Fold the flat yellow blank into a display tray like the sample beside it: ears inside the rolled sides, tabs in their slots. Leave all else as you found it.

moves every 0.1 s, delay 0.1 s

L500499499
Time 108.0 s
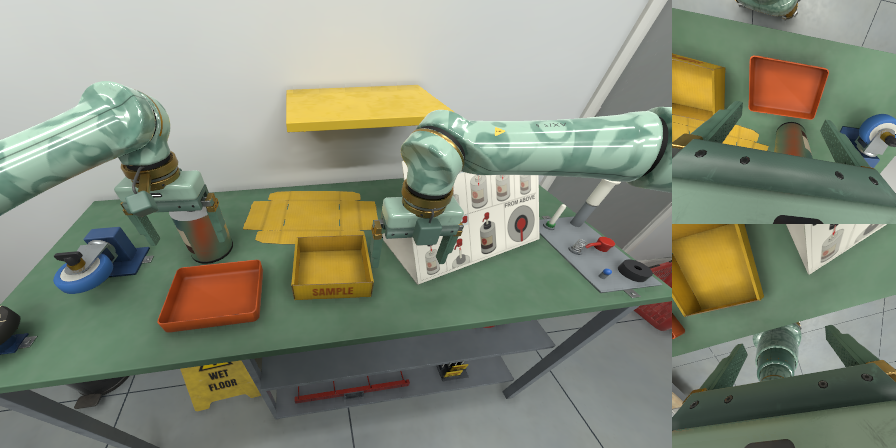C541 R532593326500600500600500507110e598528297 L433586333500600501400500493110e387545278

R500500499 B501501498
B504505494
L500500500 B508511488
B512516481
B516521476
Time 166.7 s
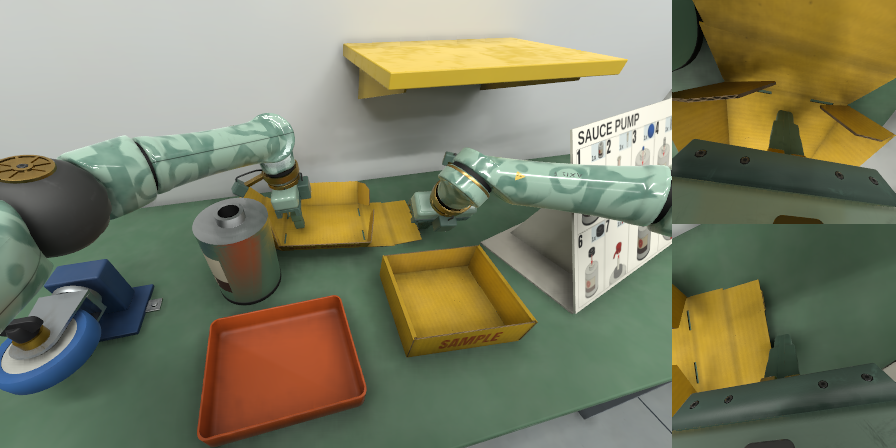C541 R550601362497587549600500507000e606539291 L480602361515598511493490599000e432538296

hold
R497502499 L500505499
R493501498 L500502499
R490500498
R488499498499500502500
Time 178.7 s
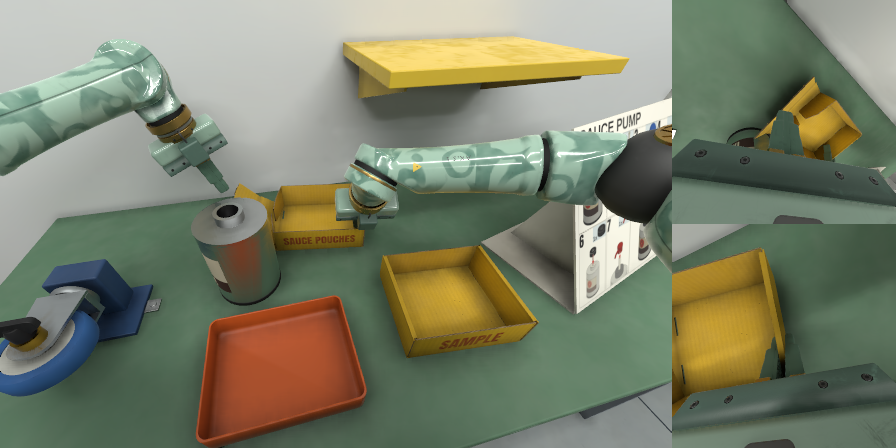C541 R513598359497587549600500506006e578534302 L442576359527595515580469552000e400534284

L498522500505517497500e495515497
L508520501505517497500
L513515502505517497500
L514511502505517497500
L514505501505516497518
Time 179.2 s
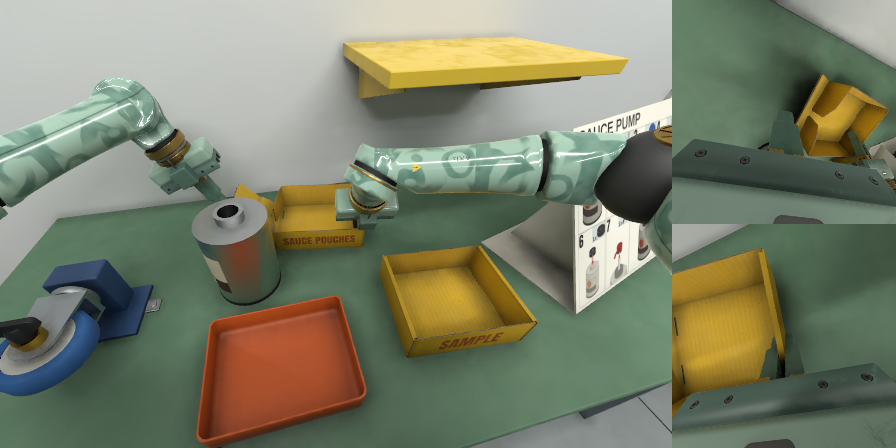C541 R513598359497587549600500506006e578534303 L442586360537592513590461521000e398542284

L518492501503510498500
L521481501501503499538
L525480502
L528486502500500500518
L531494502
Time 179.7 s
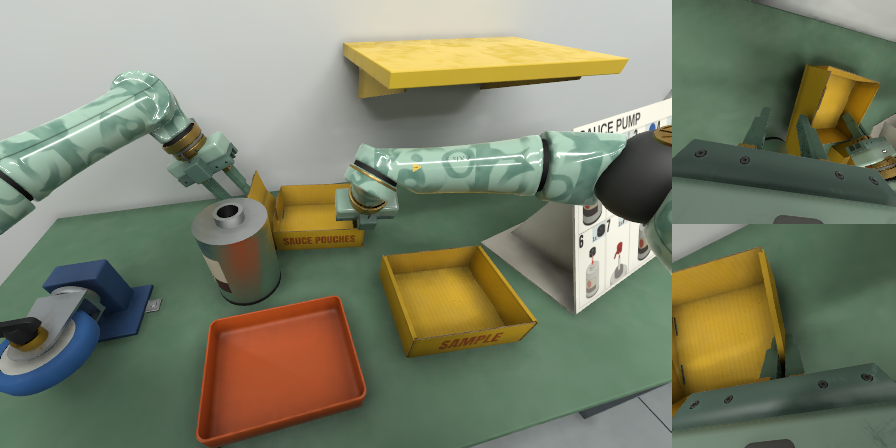C541 R513598359497587549600500506006e578534303 L452582360542590511590458505038e404542287

L531500501
L527505501e514499506
L521509501500500500503
L516511501
L513512501
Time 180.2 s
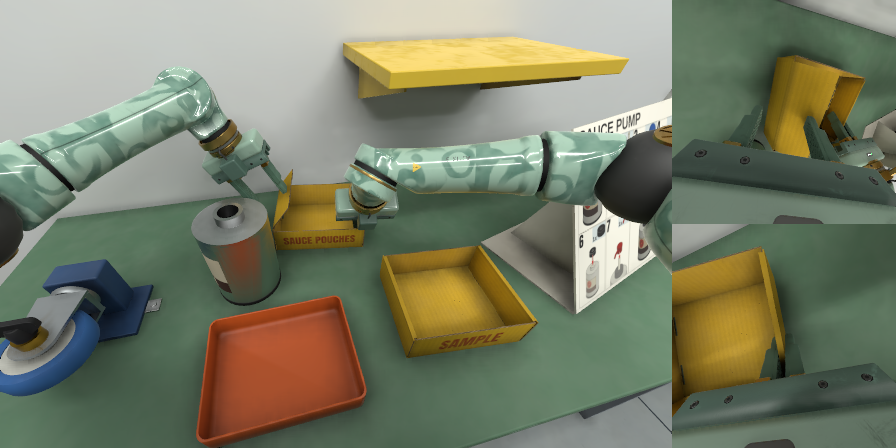C541 R513598359497587549600500506006e578534302 L467582361541590511591458505059e412541290

L513513501
L513513501
L509514500500500503500
L503515500500500507497
R500503500500500500500 L499514500499500512500
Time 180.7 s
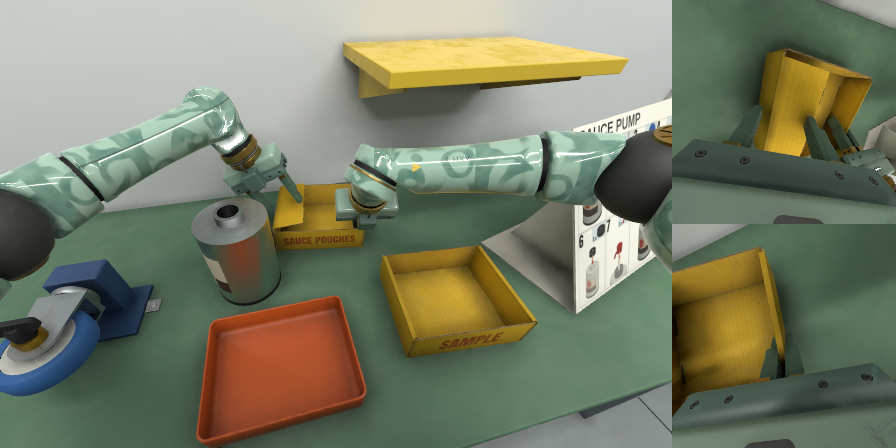C541 R513598359497587549600500506006e578534303 L473589362540591511591459505059e416544292

L496512500499500516488
L495510500499500517500
L495510500499500517490
L499509500499500514500
L502509500500500511492
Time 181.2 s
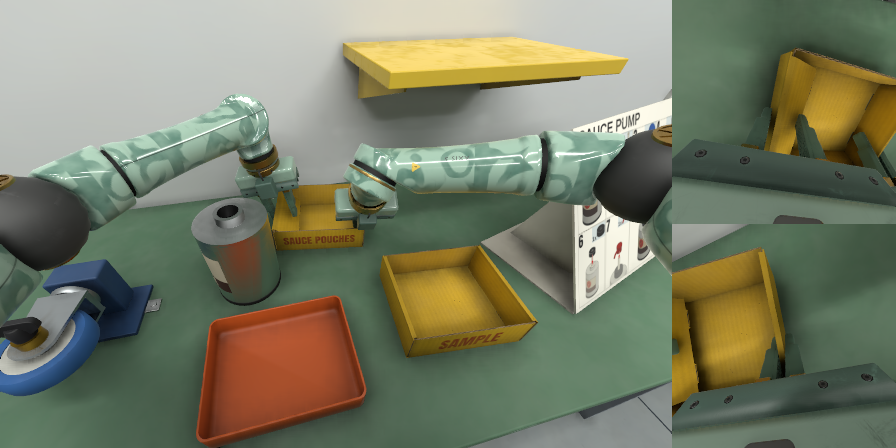C541 R513598359497587549600500506006e578534303 L472596362514599509599485506034e426542294

L499509500500500509500
L499510500500500507490
L497507500500500503492
L498505499500500500490
L496504499499500500490
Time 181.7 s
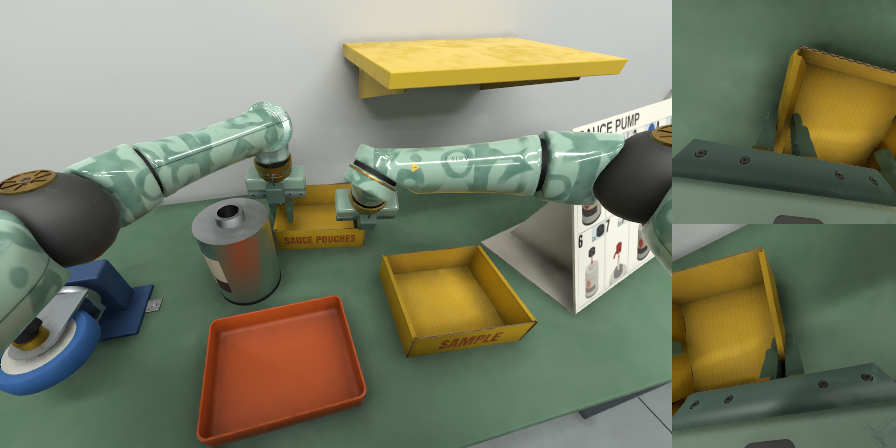C541 R513598359498587549600500505006e578534303 L471598362499600509600500506019e432542295

L496502499499500500491
L497502499500500501494
L498501500500500501495
L500501500
hold
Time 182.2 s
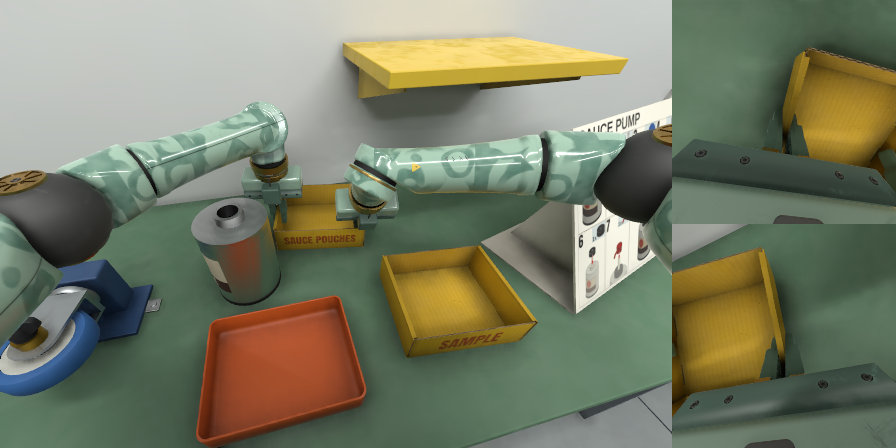C541 R513598359498587549600500505006e578534303 L469598361499600509600500506006e431542295

hold
R500506500500499501507 L500506499e498499500
R501509500 L499511498
R501513500 L499515498
R501516500 L499517499
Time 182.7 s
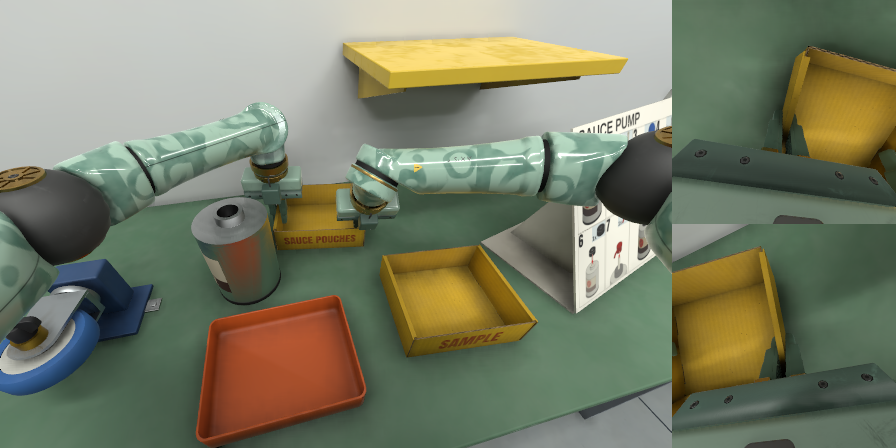C541 R513598359497587549600501506007e578534303 L469599362499600509600500506007e431541295

R501515500 L499516499
L499513500
R501505501 L499507500
R501500501499500499511 L499502500499500500512
R500496501 L500497500
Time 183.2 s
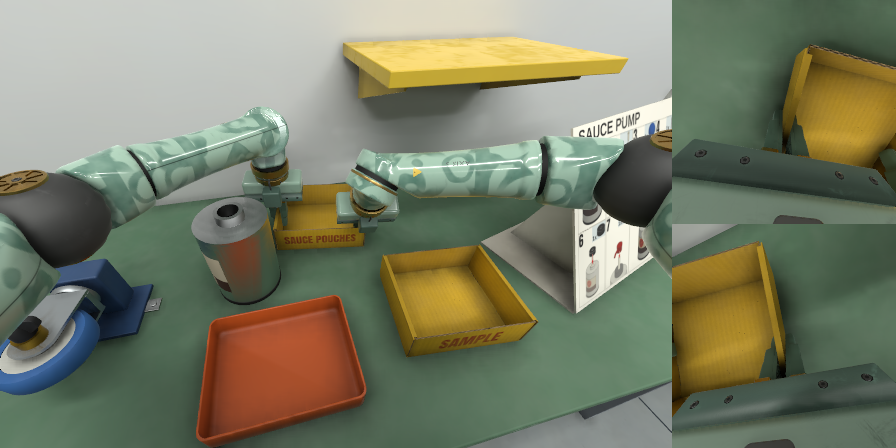C541 R513599359497587549600500506007e579535303 L469600361499600509600500506006e431541295

R499489501500500500505 L500491500500500499514
R499476499 L501478499
R500467498 L500468498500499500500
R501468499 L500467499
R502474500 L498474500
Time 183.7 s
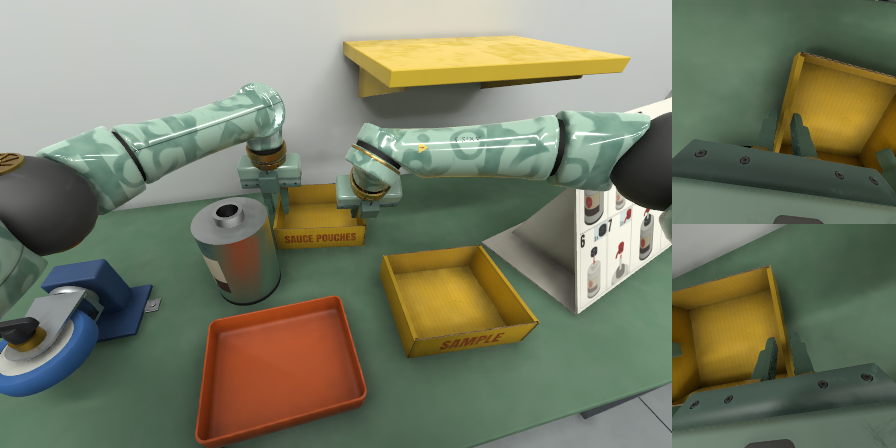C541 R513589359497587549600500506020e579529302 L469590361499600509600500506020e430537295

R506484500 L493484499
R510494500 L490494498
R508502500 L492502499
R505507500 L495507500
R502509500 L498509500
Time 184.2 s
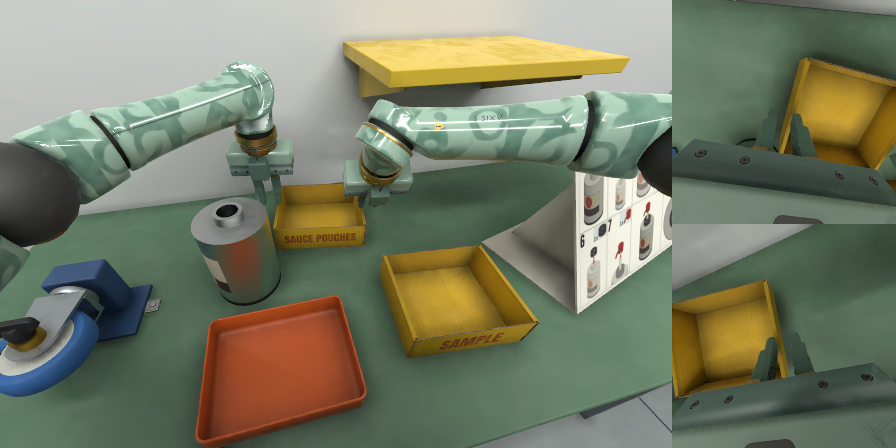C541 R517584359497587549600500506020e582525300 L466585361499600509600500506020e428534294

R501508500 L499508499
R500508499 L500507499
R500510499499500500500 L500509499
R500511499
hold
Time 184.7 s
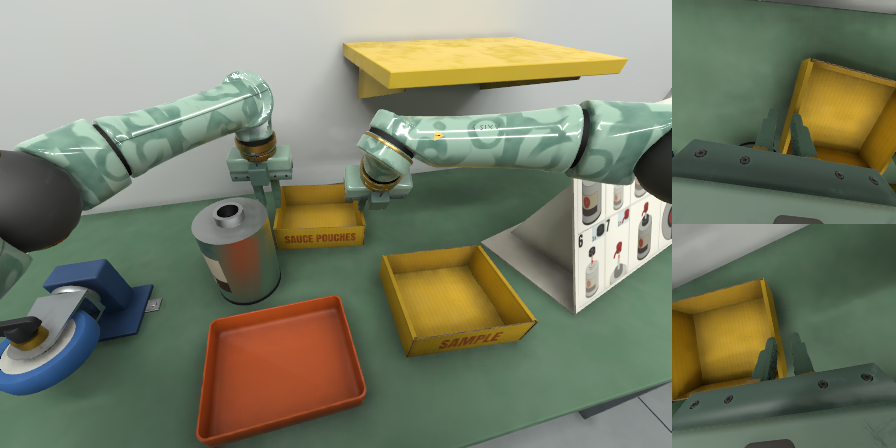C541 R517586360496587550600501506020e582527301 L465588361500599510600499507020e427536295

hold
R501502499 L500500499
R502494498498500499508 L500490499500501500513e499491500
R502488490499499501500 L498476496505501497500e480484494
R503483480500498503511 L495466490510502494518
R505480473500498503500 L493465488512502492500
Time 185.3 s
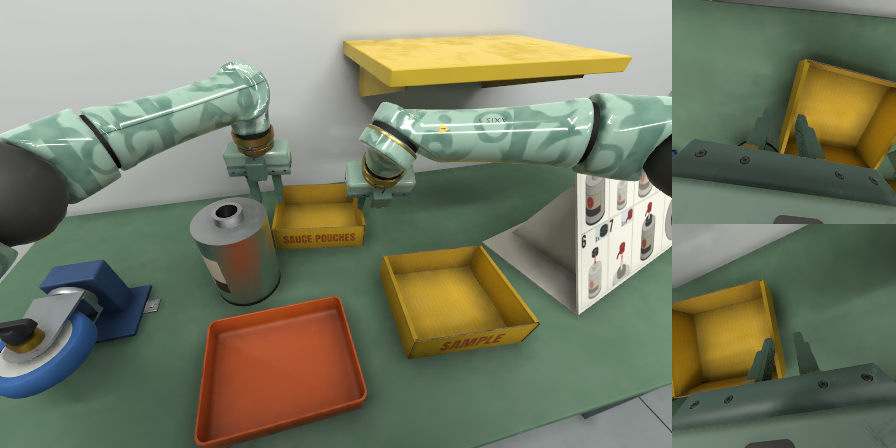C541 R517584358496587548600501506028e584525299 L466585360501599510600499506033e423532292

R507479473499498504512 L494470492512502492500
R507480478499498504500 L497483495508501495500
R506484484499498504500
R503491492 L500499500
R501498497
